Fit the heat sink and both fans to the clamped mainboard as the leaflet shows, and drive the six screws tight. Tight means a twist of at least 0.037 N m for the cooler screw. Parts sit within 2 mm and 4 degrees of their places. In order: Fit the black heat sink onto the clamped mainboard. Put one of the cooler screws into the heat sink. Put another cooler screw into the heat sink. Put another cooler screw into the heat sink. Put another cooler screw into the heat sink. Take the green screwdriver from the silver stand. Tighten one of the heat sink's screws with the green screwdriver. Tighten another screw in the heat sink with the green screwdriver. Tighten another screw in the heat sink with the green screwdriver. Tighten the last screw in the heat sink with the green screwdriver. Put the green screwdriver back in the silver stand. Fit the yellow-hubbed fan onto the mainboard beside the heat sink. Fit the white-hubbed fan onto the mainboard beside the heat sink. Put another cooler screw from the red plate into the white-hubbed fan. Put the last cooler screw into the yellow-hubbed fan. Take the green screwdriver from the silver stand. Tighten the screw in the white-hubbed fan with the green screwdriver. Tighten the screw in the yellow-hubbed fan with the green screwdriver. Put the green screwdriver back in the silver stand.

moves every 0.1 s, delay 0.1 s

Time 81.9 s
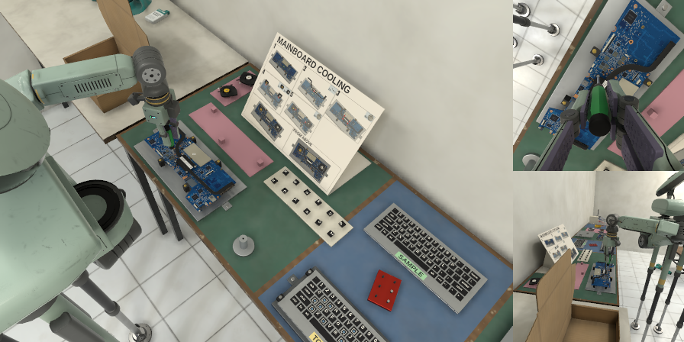C554 R441707428500600500531500595020e358651394

R500501500500560500500
R500501500500562500500e499531514
R500501500500561500500e499519508
R500501500500563500500e500510504
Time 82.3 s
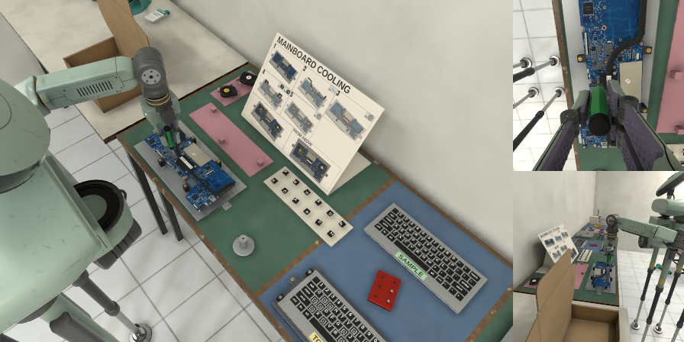C554 R441707428500600500590500543020e357661399

R500501500500562500500e499499499
R500501500500562500500e499500499
R499501500499563500500e499499499
R499501500500562500500e499504500
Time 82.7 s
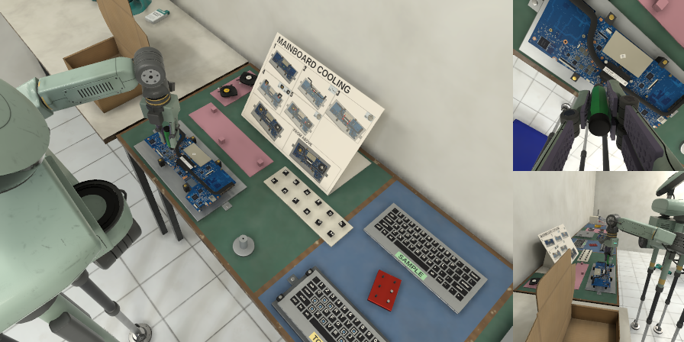C554 R441707428500600500591500458020e357661398

R499501500500562500500e499503500
R500501500500561500500e500498499
R500501500500562500500e500500500
R500501500500563500500e500497499
